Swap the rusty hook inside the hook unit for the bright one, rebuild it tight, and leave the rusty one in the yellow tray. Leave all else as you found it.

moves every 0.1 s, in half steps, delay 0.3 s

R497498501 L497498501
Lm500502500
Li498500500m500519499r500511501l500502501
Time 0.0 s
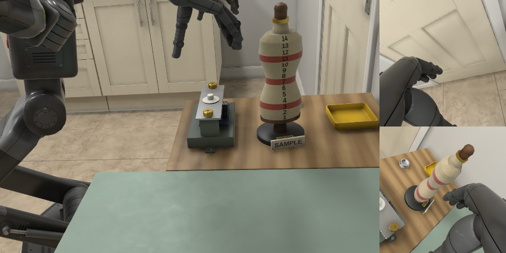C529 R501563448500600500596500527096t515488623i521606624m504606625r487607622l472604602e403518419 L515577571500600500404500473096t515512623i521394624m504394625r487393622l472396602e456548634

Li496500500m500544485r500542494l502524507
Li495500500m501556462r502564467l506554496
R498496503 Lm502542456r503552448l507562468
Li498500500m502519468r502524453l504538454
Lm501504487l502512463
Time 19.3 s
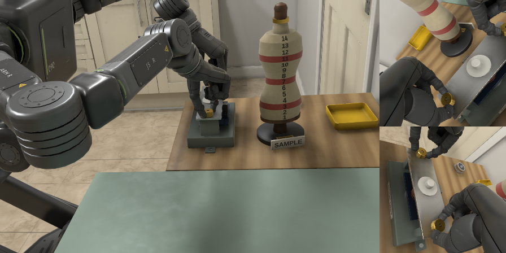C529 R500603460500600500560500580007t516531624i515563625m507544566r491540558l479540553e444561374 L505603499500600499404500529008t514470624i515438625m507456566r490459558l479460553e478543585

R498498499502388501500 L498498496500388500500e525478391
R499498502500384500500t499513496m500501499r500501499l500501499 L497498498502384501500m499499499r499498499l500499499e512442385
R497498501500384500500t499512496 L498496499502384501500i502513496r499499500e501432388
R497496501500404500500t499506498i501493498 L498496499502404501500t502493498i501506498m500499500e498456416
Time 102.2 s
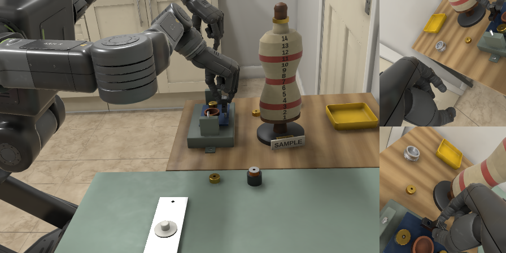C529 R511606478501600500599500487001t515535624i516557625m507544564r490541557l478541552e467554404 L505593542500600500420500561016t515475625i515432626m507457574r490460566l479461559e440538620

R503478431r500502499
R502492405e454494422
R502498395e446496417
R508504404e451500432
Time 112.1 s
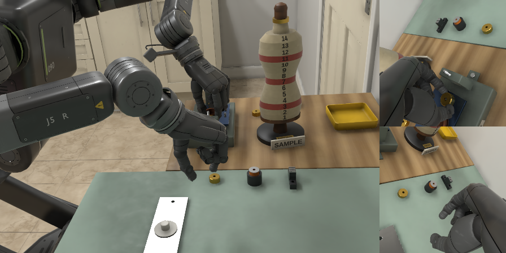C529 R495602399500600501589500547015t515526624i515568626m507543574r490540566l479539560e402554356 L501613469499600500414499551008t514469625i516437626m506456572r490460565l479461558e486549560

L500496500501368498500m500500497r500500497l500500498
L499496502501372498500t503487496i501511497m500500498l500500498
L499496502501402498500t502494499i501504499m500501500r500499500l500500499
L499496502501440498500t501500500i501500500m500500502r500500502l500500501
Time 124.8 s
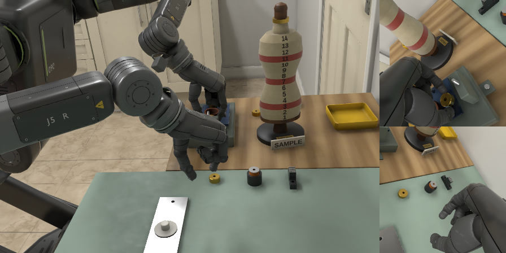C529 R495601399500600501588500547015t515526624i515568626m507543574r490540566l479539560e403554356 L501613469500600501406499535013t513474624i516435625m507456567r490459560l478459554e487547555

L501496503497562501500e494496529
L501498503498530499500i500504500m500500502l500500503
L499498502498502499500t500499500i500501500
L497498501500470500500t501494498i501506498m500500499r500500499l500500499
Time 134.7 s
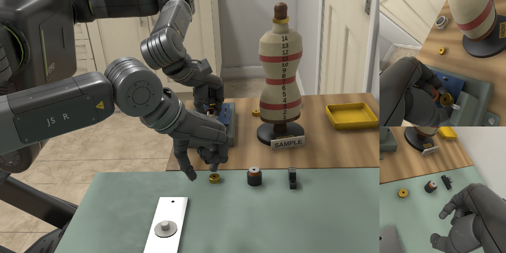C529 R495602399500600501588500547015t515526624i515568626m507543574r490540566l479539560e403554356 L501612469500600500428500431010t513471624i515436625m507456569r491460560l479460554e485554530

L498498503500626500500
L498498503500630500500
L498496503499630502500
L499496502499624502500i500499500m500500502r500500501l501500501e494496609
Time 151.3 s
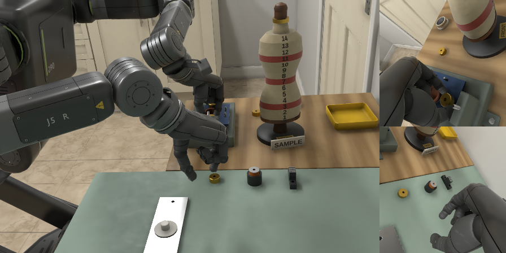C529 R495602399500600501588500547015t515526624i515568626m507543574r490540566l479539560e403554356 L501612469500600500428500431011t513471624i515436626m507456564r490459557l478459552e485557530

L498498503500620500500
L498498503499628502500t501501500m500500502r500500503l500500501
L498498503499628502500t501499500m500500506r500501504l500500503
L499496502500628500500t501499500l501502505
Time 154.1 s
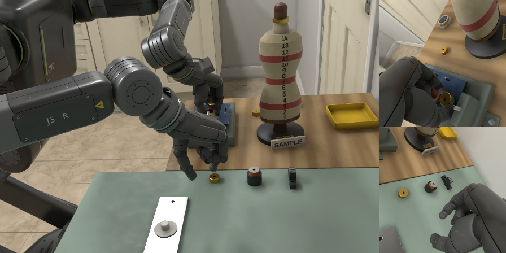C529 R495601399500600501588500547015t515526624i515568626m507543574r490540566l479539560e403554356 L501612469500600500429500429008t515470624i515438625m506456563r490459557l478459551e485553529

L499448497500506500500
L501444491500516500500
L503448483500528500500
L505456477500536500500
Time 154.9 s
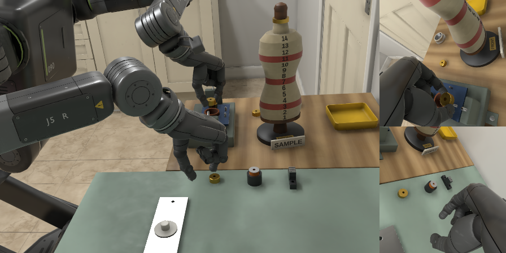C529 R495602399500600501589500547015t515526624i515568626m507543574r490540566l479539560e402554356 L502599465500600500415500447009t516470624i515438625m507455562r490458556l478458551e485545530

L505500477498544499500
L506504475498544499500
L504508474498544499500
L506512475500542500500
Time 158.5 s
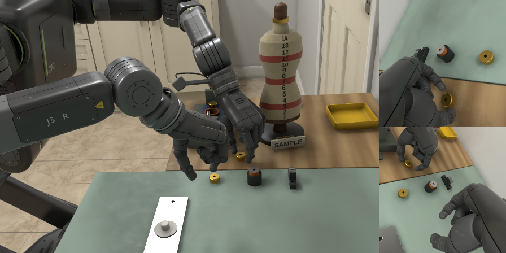C529 R495602399500600501588500547015t515526624i515568626m507543574r490540566l479539560e402554356 L515622442500600500446500584018t515475624i515428625m507456571r490460563l479461557e487560539

R500496526500506500500 L473392566500494500500e498434567
R503496552500512500500 L474400564500494500500e494438562
R509496581500520500500 L478418555500494500500e493450550
R509496602498526499500 L483444551e493468545
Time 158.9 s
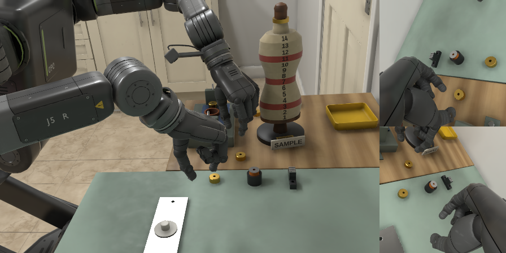C529 R495601400500600501589500546015t515526624i515568626m507543574r490540566l479539560e403554356 L512605451500600500443500582016t515475624i515431626m507456574r490460566l478461559e487549549

R512494618498528499500 L487470558502494501500
R511494622500530500500 L494488578502492501500
R512492625500532500500e611490538 L493498602499490502500
R510494624500532500500e618488552 L494498619499488502500
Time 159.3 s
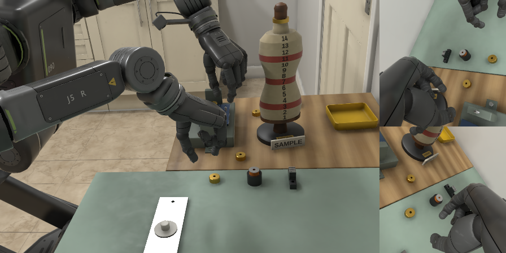C529 R496601417500600500595500532015t515526624i515568626m507543574r490540566l479539560e414554358 L509593461501600500440500580016t515475624i515432625m507456574r490460566l478461559e486542559

R510492624500532500500e625486568 L493498630500488500500
R510494624500532500500e627492584 L493498630502488501500
R510498624500532500500e624494596 L494500628502488501500
R513500623501530498500e616496609 L495498626500488500500
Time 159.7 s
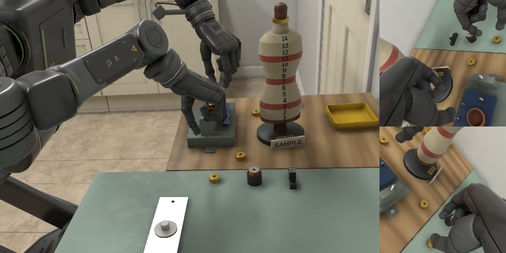C529 R499600440500600500599500513015t515526624i515568626m507543574r490540566l479539560e436552368 L508593481500600500434500575016t515475624i515432625m507456574r490460566l478461559e480542578

R512506621501530498500e606500622 L494498628500488500500
R511514620500530500500e594504629 L492498627500488500500
R509518618500530500500e583510636 L493498625502488501500
R510518612500528500500e566512633 L493498625502488501500
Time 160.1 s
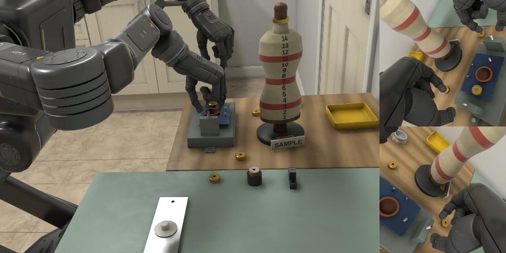C529 R501601463500600500600500493015t515526624i515568626m507543574r490540566l479539560e458551387 L507593505500600500429501570016t515475624i515432625m507456574r490460566l478461559e469544599

R507516591500524500500e545512613 L495498622502488501500
R504512566500518500500 L494496609500488500500
R501506533 L495496584500490500500
L496496556
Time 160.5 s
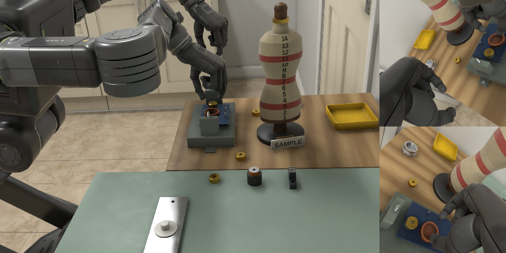C529 R503604485500600500597500474015t515526624i515568626m507543574r490540566l479539560e471552412 L506593529500600500423500564016t515475624i515432625m507456574r490460566l478461559e452547615

R499498497501500498500 L498498527
hold
hold
hold
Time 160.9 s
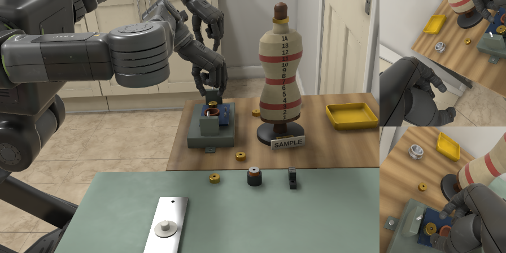C529 R503605489500600500596500470015t515526624i515568626m507543574r490540566l479539560e472553417 L505593542500600499421500561016t515475624i515432625m507456574r490460566l478461559e441549622

hold
hold
hold
R498498496 L499496494
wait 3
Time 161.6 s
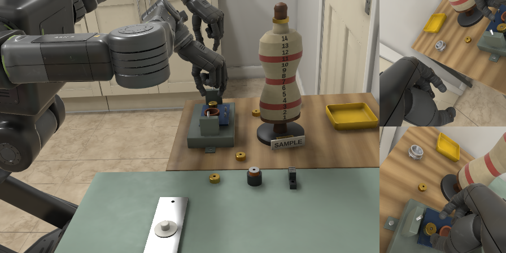C529 R503605489500600500596500471015t515526624i515568626m507543574r490540566l479539560e472553417 L505593542500600500421500561016t515475624i515432625m507456574r490460566l478461559e441549622

R498512499 L497498498
R498528499
R498536499
R498530499500500500500t500503500i500495500
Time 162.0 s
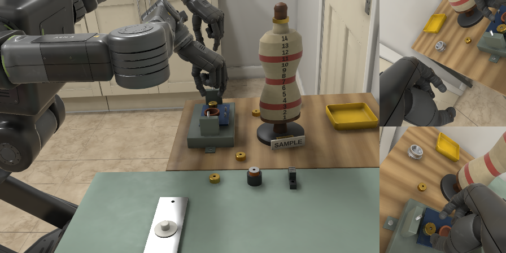C529 R503606489500600500596500471015t515526624i515568626m507543574r490540566l479539560e472554417 L505593542500600500421500561016t515475624i515432625m507456574r490460566l478461559e442549621

R498520499t500505500i500493500
hold
R498502499t500504500i501493499
R498498499500494500500t501507498i502490497r500500499l500500499
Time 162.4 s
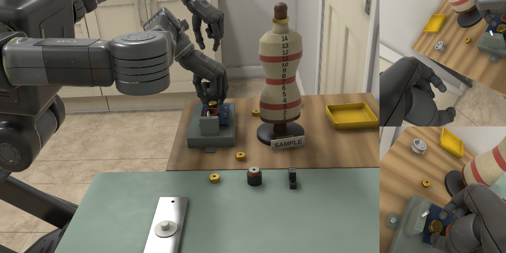C529 R503612489500600500596500470011t515528624i515565626m507544574r490540566l479539560e472557417 L505593542500600500421500561016t515475624i515432625m507456574r490460566l478461559e442549621

R498500499500468500500t502515495i503483494m500500497r500500497l500500497
R497498498500440500500t502522492i504476490l501500497e485488448
R497498498500420500500i504477491m500500497r500500497
R496498500500420500500t502522493i504477491m500500497r500500497l501501497
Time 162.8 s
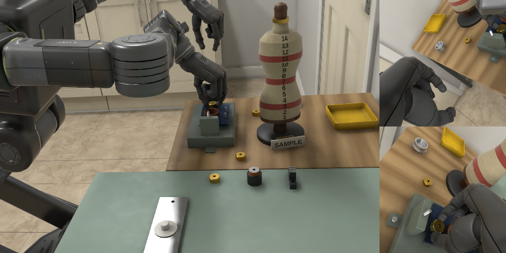C529 R504613489500600500597500477008t515529624i515562626m507544573r490540565l479539559e472558416 L505593542500600500421500561016t515475624i515432625m507456574r490460566l478461559e442549621

R496498500500444500500m500500497
Rm500500497r500500497
R497498498502494501500m500500497r500500497l500500498
hold
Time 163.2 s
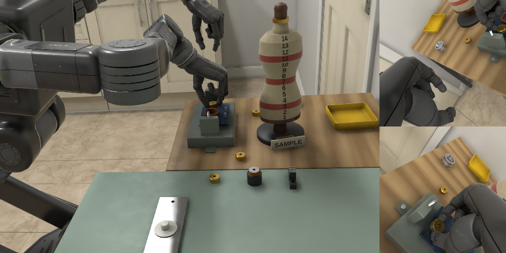C529 R504613489500600499597500523007t515531624i515562626m507544569r490540561l479540555e468556405 L505593541500600500421500561016t515475624i515432625m507456574r490460566l478461559e442549621

Rm500500497r500501498l500500498
hold
R496498500500496500500t501519494i504478492m500500497r500501498l500501498
R496498500500488500500t501517495i504480493m500501498r499501499
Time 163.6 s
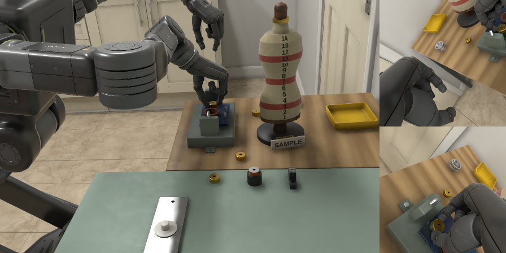C529 R504613489500600500597500526007t515531624i515562626m507544566r490540558l479540553e467556404 L505593542500600500421500561016t515475624i515432625m507456574r490460566l478461559e442549621

R497498498500464500500t501516495i503481493r499501499e489490479
R497498498500430500500t501515495i502482493m500501499r499502499l500501499
R497498498500418500500t501508498i501489497r500501500l500501500
R497498498502436501500t500501500i501499500m500499500r501499500l500500501
Rt500499500i501500500l500499501
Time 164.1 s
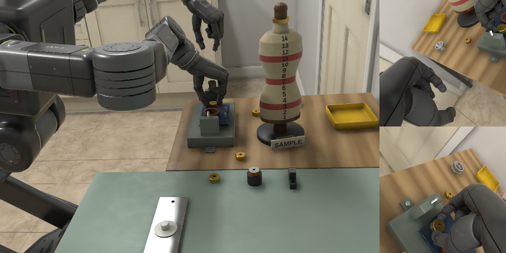C529 R503612489500600500592500540008t515531624i515562626m507545563r490541557l478541551e466555400 L505593542500600500421500561016t515475624i515432625m507456574r490460566l478461559e442549621

R498498499500498500500t500498500i501501500r500499500
R498500499500530500500t500498500i500501500e505516510
R498500499500574500500t500497500i500501500e518530532
R497498498500608500500i500502500
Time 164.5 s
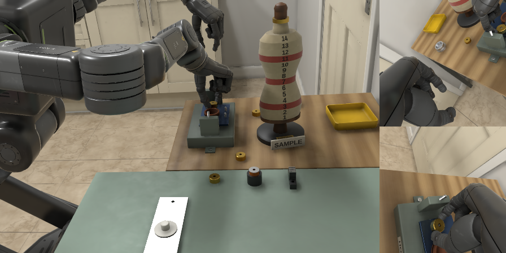C529 R503612489500600500573500569010t515530624i516565626m507544563r491541557l478541552e464555396 L505593541500600500421500561016t515475624i515432625m507456574r490460566l478461559e442549621

R498498499500628500500t500499500i500502499
R501498498498632499500e541502608
R501498498498630499500e536500616
R498498499498630499500e531476621
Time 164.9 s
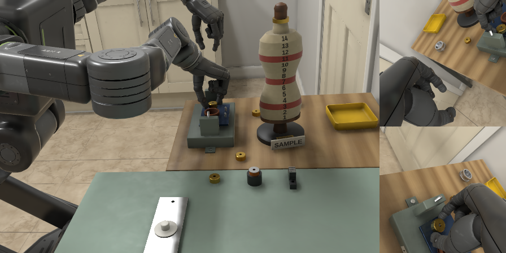C529 R503613489499600500596501527013t515527624i516567626m507544563r490541557l478540552e468559405 L505593542500600500421500561016t515475624i515432625m507456574r490460566l478461559e442549621

R497498498498630499500i500501500m500500504r500500503l501500502e523454618
R498496496496612500500t500505500i499496500m499499511r500499509l501499508e514442603
R499496497497576501500
Rr500500506e502484532
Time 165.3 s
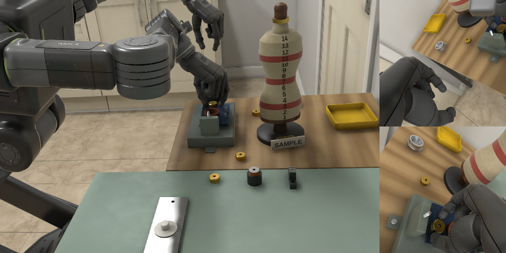C529 R503613489500600501584501446014t515527624i516567625m507544563r490541557l478540552e474556427 L505593542500600500421500561016t515475624i515432625m507456574r490460566l478461559e442549621

R498498496500502500500t500499500i500495500m500501502
R499496497500468500500t501503499i500496499e497464486
R499498497500426500500t501509498i501492498m500501498r500500498l500500498e492454455
R498498499500390500500t502516496i502488496m500500497r500500497
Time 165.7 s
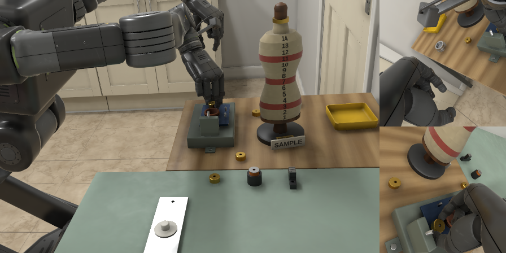C529 R503613489500600500553500415009t514530625i515565626m506543574r490540566l479539560e475551435 L505593542500600500421500561016t515475624i515432625m507456574r490460566l478461559e442549621

R497498498500374500500t501516495i502488496m500500497l501500497
R497498498502372501500t501516495i502487496m500500497r500500497l501501497
R498498499503370499500m500500497r500500497
R498498499503374499500t500514496m500500497l500500498e464498395
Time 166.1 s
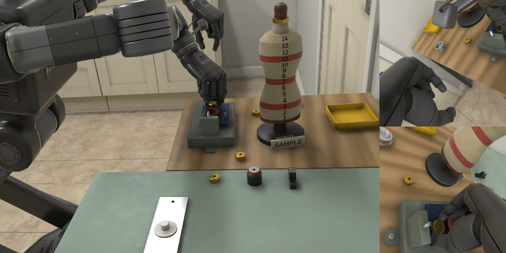C529 R503613489500600499587500451008t516530624i515563625m506544572r490540564l479539558e473544423 L505593542500600500421500561016t515475624i515432625m507456574r490460566l478461559e442549621

R497498498501382498500i502486496m500500497r500500497l500500498
R497498498500392500500t500511497i502489497
R498498499503422499500t500503499i501496499m500500501r500501500l500501500
R499498497503454499500t500499500i500500499r500500502l500500501
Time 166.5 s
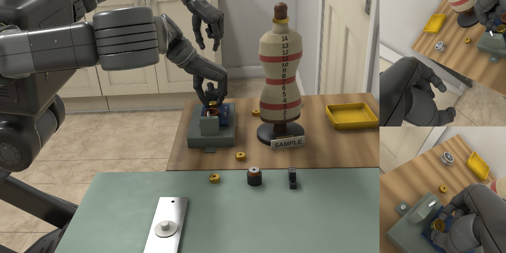C529 R503613489499600499595501530007t516531624i515563625m506544568r490540561l479540555e467543404 L505593541500600500421500561016t515475624i515432625m507456574r490460566l478461559e442549621

R499498497503488499500t500498500i500501500e495496492
R498498499500514500500t500498500i500501500
R497498501499552502500t500498500i500501500e512510519
R497498501500586500500 L498498499
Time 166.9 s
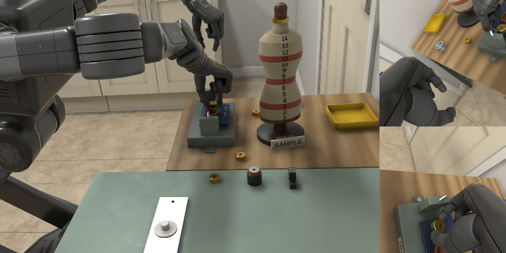C529 R503613489500600500572500569009t516530624i515565625m506544569r490540561l479540555e464543399 L505593542500600500421500561016t515475624i515432625m507456574r490460566l478461559e442549621

R498498499500610500500
R498498499501622498500e537510589
R500496500498628499500
R498496499498632499500m500500502r500500501l500500502e534512615
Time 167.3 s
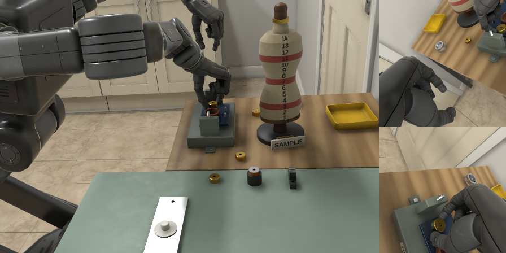C529 R503613489499600500592501539012t516528624i515566625m506544569r491540561l479540555e467545405 L505593542500600500421500561016t515475624i515432625m507456574r490460566l478461559e442549621

R498496499498630499500r500500502
R497498498498628499500t499501500i500499500m500500505r500500505l500499504e516500611
R498498499498602499500t499505500i500495500e507490587
R498496499498564499500
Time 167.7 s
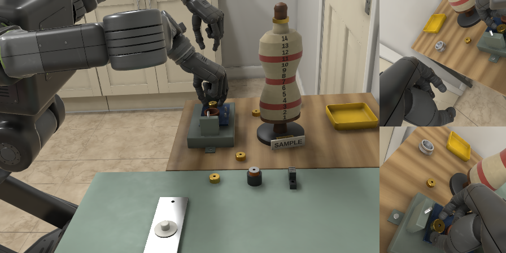C529 R503612489500600501591501459012t516528624i515566625m506544570r491540562l478540556e473548424 L505593542500600500421500561016t515475624i515432625m507456574r490460566l478461559e442549621

R497498498499524502500t500499500i500495500e503514518
R498498496499496502500t501503499i501496499
R499500497500456500500t501509497i501491497m500500498r500500498l501500498
R498498499500414500500t502516496i502487496m500500497r500500497
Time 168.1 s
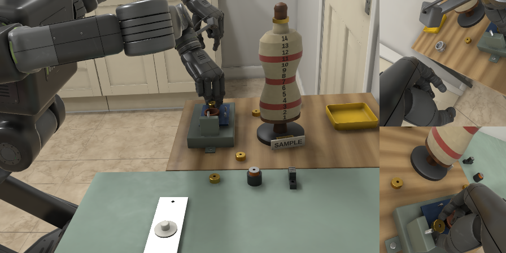C529 R503612489501600500553500415009t514530625i515564626m506544574r491540566l478539559e474547436 L505593542500600500421500561016t515475624i515432625m507456574r490460566l478461559e442549621

R498498499502382501500i502487496l501501497
R497498498502372501500t501515496m500500497r500500497
R498498499503372499500m500500497r500500497l500500498e471484390
R498498499501370498500m500500497l500500498
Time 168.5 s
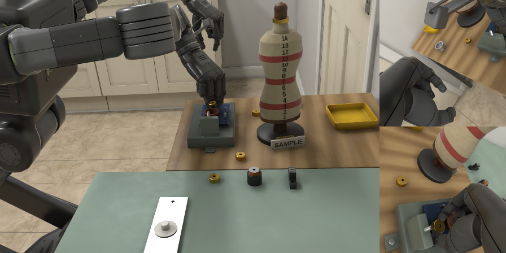C529 R503613489500600500579500439008t515530624i515563625m507544572r491540564l479539558e473546426 L505593542500600500421500561016t515475624i515432625m507456574r490460566l478461559e442549621

R497498498501376498500i502486495m500500497r499500497l500500498e463492404
R497498498500384500500
R497498498502402501500t500508498i501491498r500500499
R498496499502432501500t500501500i501498500m500500501r501500501l500500501e483492471
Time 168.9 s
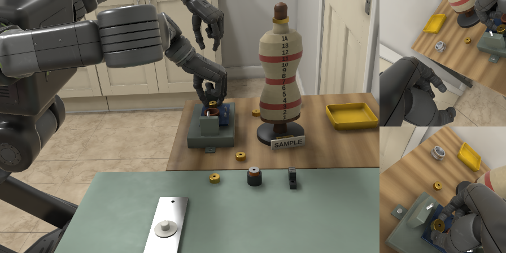C529 R503613489500600499598500518008t516531624i515563625m507544569r491540561l479540555e468544406 L505593541500600500421500561016t515475624i515432625m507456574r490460566l478461559e442549621

R498498499503462499500t500498500i501500500
R498498499t500498500i500500499
Rt500497500i500501500m500500501
Ri500502500
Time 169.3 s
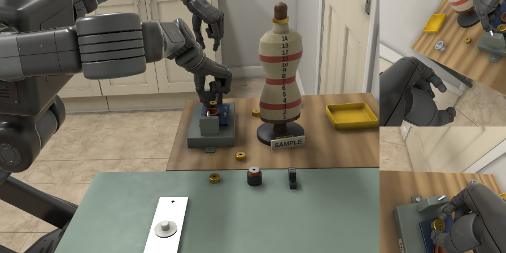C529 R503612489500600499573500568009t516531624i515565626m507544568r491540560l479540554e464542399 L505593542500600500421500561016t515475624i515432625m507456574r490460566l478461559e442549621

hold
hold
R498498499499506502500
R498498499499516502500
R497498501499546502500
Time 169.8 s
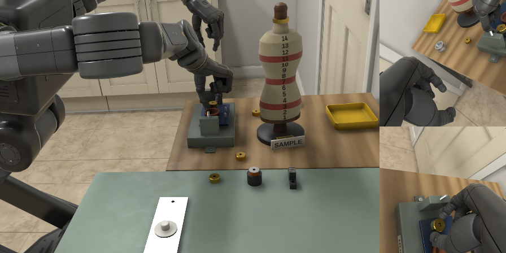C529 R503612489501600500571500570012t516527624i515566626m507544569r491540561l479540555e464542398 L505593542500600500421500561016t515475624i515432625m507456574r490460566l478461559e442549621

R498498499500578500500
R498498499501606498500m500500501r499500502l500500501
R500498500499622497500
R500498500498626499500t499500500m500500502l500500502e539512604
